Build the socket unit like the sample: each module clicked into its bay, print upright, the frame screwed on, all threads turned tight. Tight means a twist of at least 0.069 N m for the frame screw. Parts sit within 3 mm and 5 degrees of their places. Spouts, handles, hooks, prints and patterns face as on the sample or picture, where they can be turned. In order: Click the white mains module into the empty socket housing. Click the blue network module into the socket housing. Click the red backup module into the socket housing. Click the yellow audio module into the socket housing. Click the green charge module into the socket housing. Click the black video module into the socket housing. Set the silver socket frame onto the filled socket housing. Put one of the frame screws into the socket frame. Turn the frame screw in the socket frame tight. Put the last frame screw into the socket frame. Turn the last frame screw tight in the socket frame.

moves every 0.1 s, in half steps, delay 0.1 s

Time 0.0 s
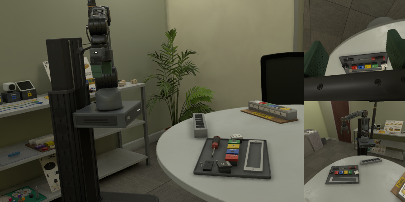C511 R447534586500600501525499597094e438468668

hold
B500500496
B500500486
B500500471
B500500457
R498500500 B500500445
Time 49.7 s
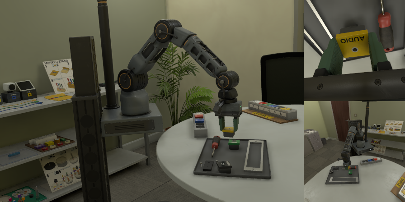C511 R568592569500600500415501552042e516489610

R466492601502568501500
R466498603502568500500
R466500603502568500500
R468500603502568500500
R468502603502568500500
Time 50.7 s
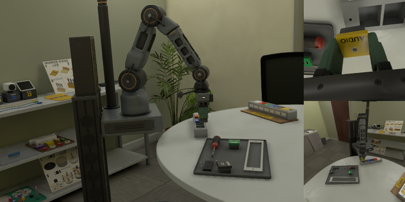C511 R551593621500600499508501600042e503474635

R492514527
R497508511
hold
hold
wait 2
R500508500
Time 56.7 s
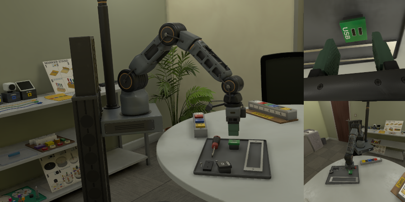C511 R576600570500600500528500596053e522496608

R500526500
R502536500
R502538500
R500534500
R500524500500500498500
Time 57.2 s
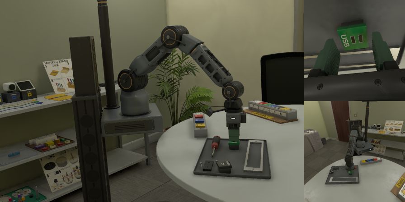C511 R577607570500600500528500596053e525500606

R500512500
hold
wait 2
R500500500500500500460
R500500500500500500460
R500500500500500500460
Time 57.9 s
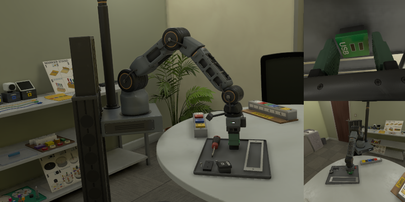C511 R577610570501600500528500596053e526501606

hold
R500500500500500500460
R500500500500500500490
R500492500500500500490
R500478500500500500490
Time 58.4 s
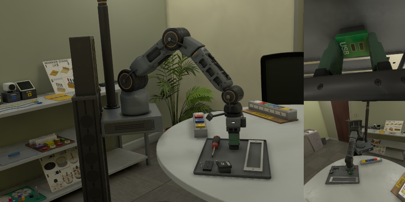C511 R577609570501600500528500596042e526501606

R499456502
R496434509
R491428531500508500500
R485442562500522502500
R478462586502536501500
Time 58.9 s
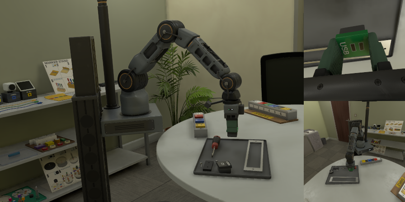C511 R575594577501600499535500594042e519490613

R475478597502546500500
R474490601502552500500
R474498601502554500500
R474500601502554500500
R472500602502552501500
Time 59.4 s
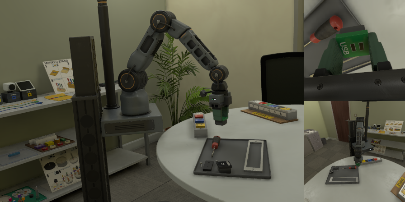C511 R568591603501600499574500568042e513480626

R472500602502552501500
R474502601500554500500
R474502601500554500500
R474500601502554500500
R474500601502552500500
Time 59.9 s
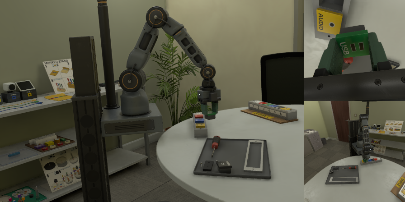C511 R560591630500600499597500525042e507475638

R475502603502552500500
R476504599502544501500
R477508590502532501500
R483512572502518500500
R490516550
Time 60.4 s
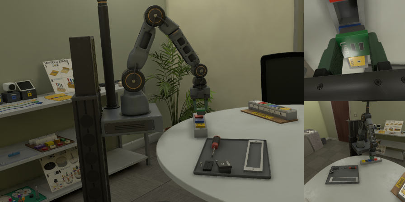C511 R554593654500600499600500491042e504474647

R494514526
R499508511
hold
hold
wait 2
R500510498
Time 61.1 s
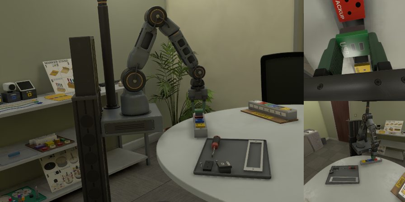C511 R553595658500600499600500490042e505475649

R501518496
R501520496
R500518498
R500516500
R500516500
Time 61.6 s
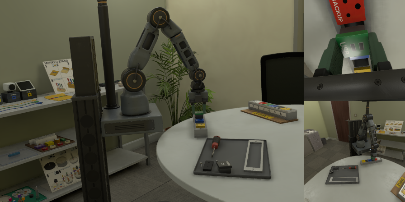C511 R553599657500600499600500490042e509476649

R500518500
R500520500
R500520500
R500518500
R500516500
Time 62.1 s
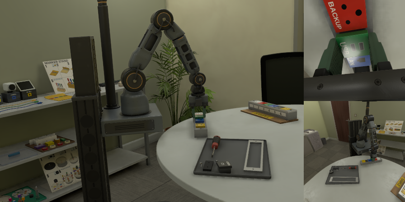C511 R553604657500600499600500491042e514479650

R500516500
R500514500
R500518500502502500500
R500520500
R500524500
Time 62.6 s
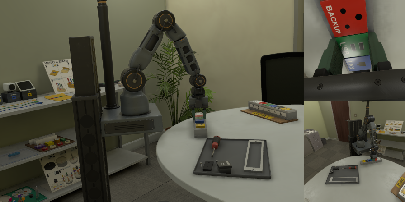C511 R553605657499600499600501490042e515480651

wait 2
R500510498
R500500498
R500496498
hold
R500496500
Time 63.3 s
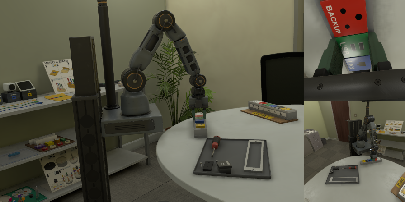C511 R553605657499600499600501490042e515480650

R500496500502500500500
hold
R500500500500500500500
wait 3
R500500500500500500511
hold
hold
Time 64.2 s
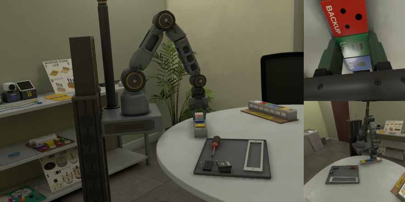C511 R553605657499600498600501490042e515480651

hold
R500498500
R500484500502500500500
R499468496
R498460469
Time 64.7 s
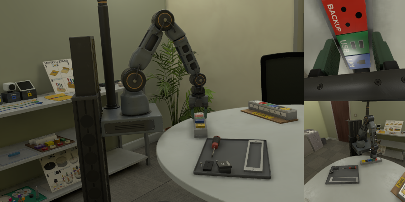C511 R553602657500600499600500490053e512478650

R500462436
R499474407
R500488393500498500500
R500498386
R502500386498498500500
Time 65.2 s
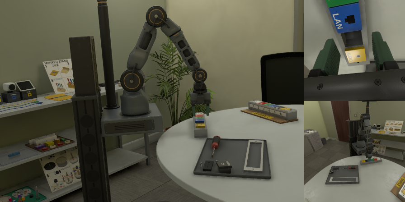C511 R553596634500600500600500491053e507475639

R500500386498496500500
R500500385
R500500385498498500500
R500502385498496500500
R500502386
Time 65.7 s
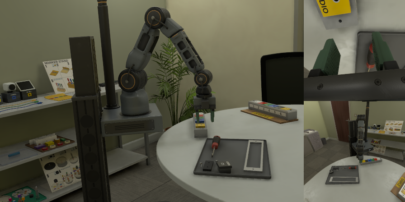C511 R553596604499600500600501494053e508478626

R500500386498498500500
R500500386498496499500
R500502385
R500502385500498500500
R500500386498498500500
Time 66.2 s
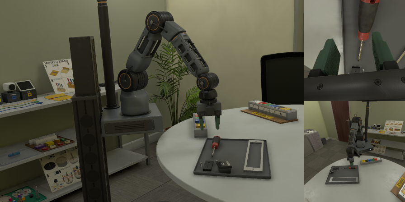C511 R553596574500600500600500496053e510484611

R500500386498496500500
R500500386
R500502386500498500500
R500502386500496500500
R500500386
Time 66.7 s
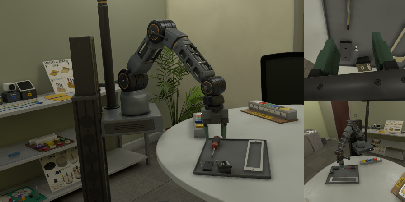C511 R554596544500600501600500499053e511495596

R501502388498498500500
R500504395
R502508402
R501514423
R500520451
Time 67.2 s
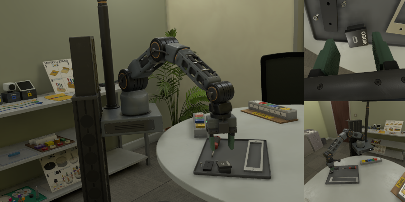C511 R554598517500600501600500500053e512514582

R500514477
hold
hold
R502514501500498500500
R502528501
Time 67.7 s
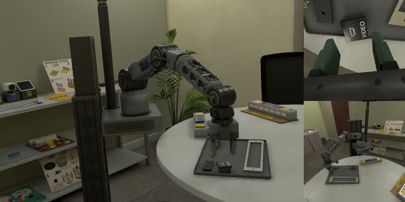C511 R554601514500600500600500501053e512518581

R502538501500498500500
R502536501
R500532502498498500500
R500524500
R500512500500498500500
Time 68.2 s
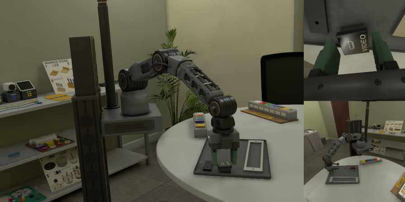C511 R554609515499600500600501502053e513522579

hold
R500500500
hold
R500500500500500500460
R500500500500500500460
R500500500500500500460
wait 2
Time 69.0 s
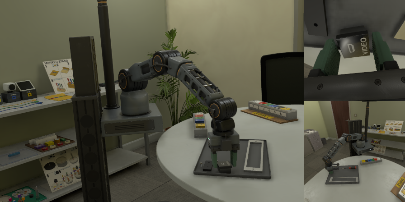C511 R554610515500600500600500503048e513523579

R500500500500500500460
R500496500500500500490
R500482500500500500490
R500464502500500500490
R501440510500498500500
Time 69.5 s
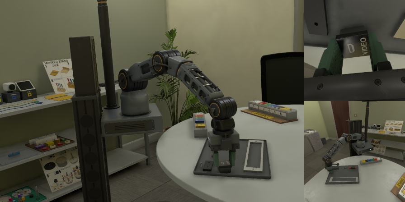C511 R554608514500600500600500503042e513521580

R500424525500494500500
R498432556500476500500
R497454587500454500500
R498476606500432500500
R499488610500416502500
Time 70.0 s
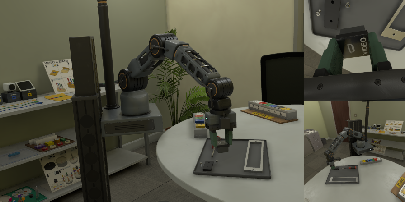C511 R554593526500600499598500521042e511504588

R499496610500410502500
R497500610500408502500
R497502610500408502500
R499500610502408501500
R499500610502408500500
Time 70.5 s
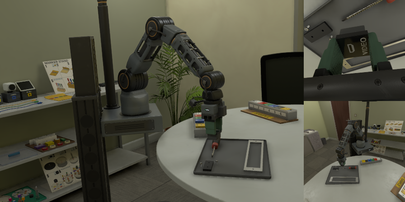C511 R553592555500600499552501585042e509488604

R497500610500408500500
R497500610500410500500
R499500610500410502500
R499502610500408502500
R499500610500408500500
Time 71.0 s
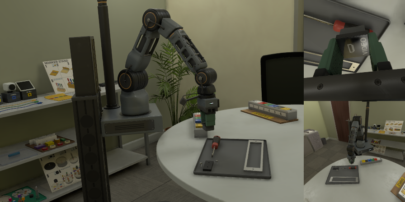C511 R552591587500600499462501593042e505478622

R499500610502408500500
R499500610502410501500
R499502610500414500500
R499502610500420500500
R500506605500438500500
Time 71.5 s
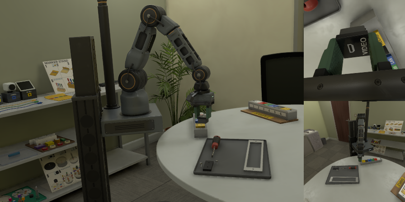C511 R551592617500600499406500535042e502474634

R499510595502460500500
R499514570502482500500
R501516543
R502512518
hold
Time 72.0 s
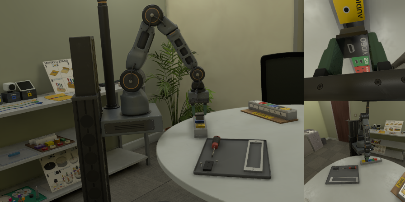C511 R550594635500600500400500510042e503474640

R500500500500500500500
hold
hold
R502508500502500501500
R502516500
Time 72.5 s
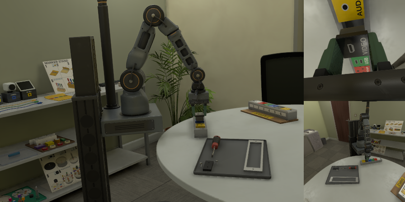C511 R550595636500600500400500510042e505474640

R502518500
R500516500
R500516500
R500516500
R500518500
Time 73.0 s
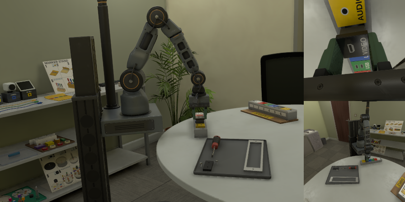C511 R551600636499600501400499510042e509476639

R500520500
R500520500
R500518500
R500516500
R500514500
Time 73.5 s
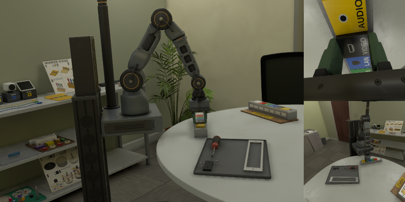C511 R551605636499600501400499510042e514479639

R500516500
R500520500
R500522500
R500524500
R500526500
hold
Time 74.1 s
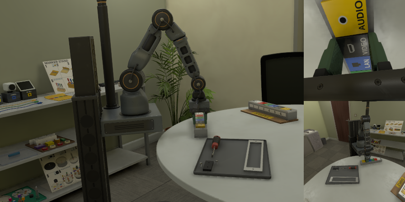C511 R551605636500600501401499510042e514479639

hold
R500510500
R500500500
R500496500
hold
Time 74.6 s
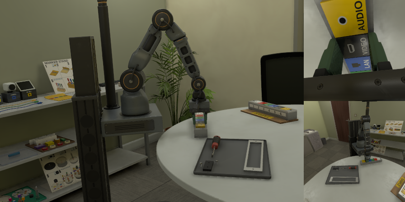C511 R551606636499600501401499510042e514479639

hold
R500500500500500500500
hold
hold
hold
R500500500500500500522
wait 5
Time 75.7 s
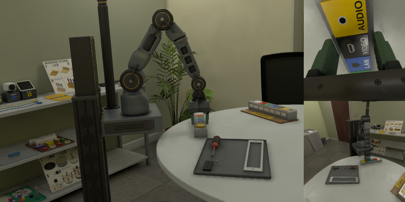C511 R551605636499600501401499510064e514479639

R500498500
R500486500
R501468498
R512460472
R528462441502502500500
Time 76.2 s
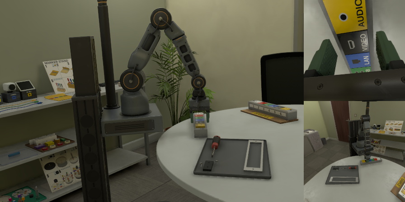C511 R551601635499600501401499510064e509476638

R541474417500504500500
R546488406500508500500
R549496399500508500500
R550500397498510500500
R549500399498510499500
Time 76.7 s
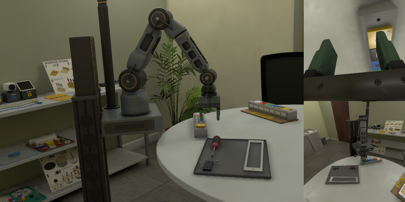C511 R563596612499600502401499515064e514481627

R549500399498508499500
R548500397498508500500
R551500398498510500500
R551500398498510499500
R549500399498510499500
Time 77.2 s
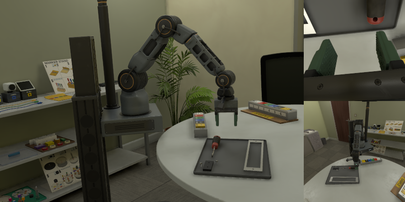C511 R575596587499600501403499523064e520488617

R549502399500510500500
R549506401500508500500
R546514406498506499500
R542524415498506499500
R530532441
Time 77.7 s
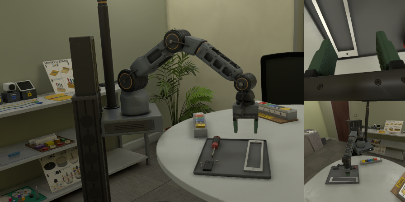C511 R588598561500600501405499531064e528505604

R517534469
R508522490
R503510497
hold
hold
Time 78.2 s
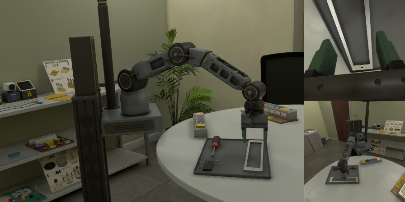C511 R592604552500600500405500532064e531517598

R500514500
R500530500
R500542498
R500544498
R500538500500502500500
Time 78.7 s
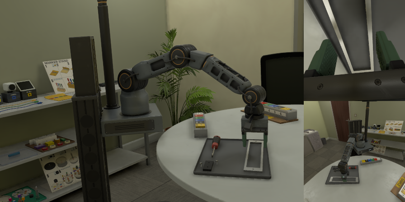C511 R592610552500600500405500532064e532521597

R500526500
R500514500
hold
hold
hold
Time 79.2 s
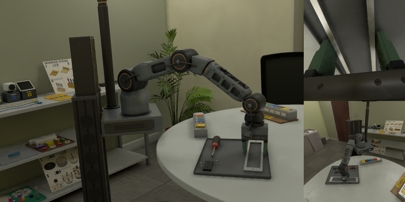C511 R592615552500600500406500533064e533524597

R500498502500500500492
hold
R500500500
hold
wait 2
R500492500
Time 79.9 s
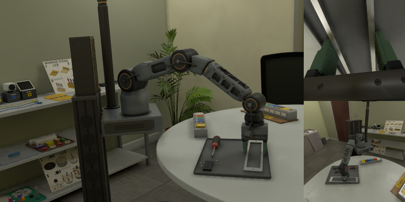C511 R592615552500600500406500533060e533523597

R500474500
R499448502
R496422509
R489418532500498500500
R477436566500496502500
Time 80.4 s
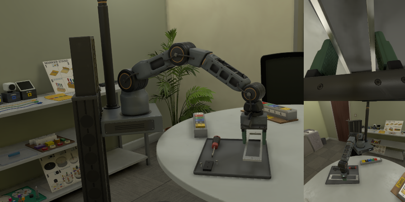C511 R591601555500600500405500533060e530512600

R466460593500494502500
R462480604500494500500
R461492607500494500500
R461498609500492502500
R461500609502492501500
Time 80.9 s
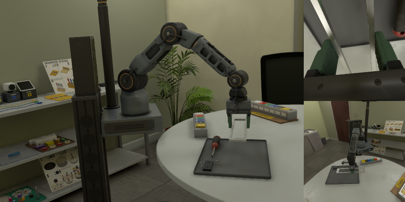C511 R581595581500600499404500527060e523492615

R461500607502492500500
R461500607500492500500
R461500609500492500500
R461502609502492501500
R461502607502492501500
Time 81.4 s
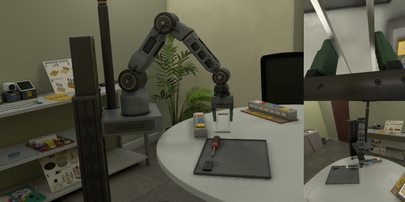C511 R570595610500600500402500520060e516482628

R461500607500492500500
R461500609500492500500
R461500609502492500500
R463502608502492500500
R463504606500494502500
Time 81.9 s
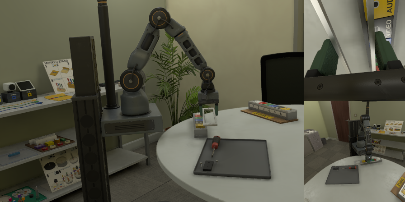C511 R560595639500600500401501513060e509476641

R465508600500496502500
R473512581502496500500
R481516556
R491514531
R497508513
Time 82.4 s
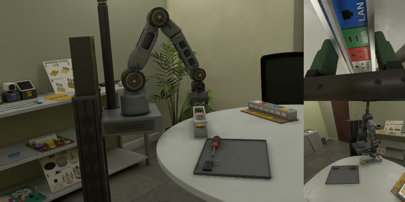C511 R553598657500600500400500510060e508476649

hold
hold
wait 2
R501506498
R501514498500500502500
R501518498
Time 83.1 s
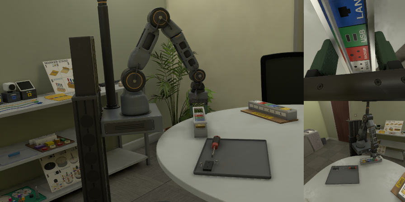C511 R553600657500600500400500510060e510477649

R500516498
R500512500
R500510500
R500510500
R500512500
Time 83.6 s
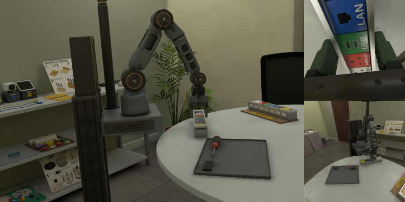C511 R553603657499600500401499510060e513479650

R500510500
R500506500
R500504500
R500504500
hold
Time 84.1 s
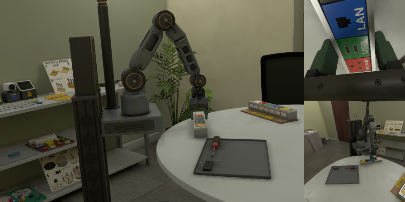C511 R553605657500600500401500510060e515480650

hold
R500500500500500500500
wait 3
R500500500500500500510
R500500500500500500507
hold
hold
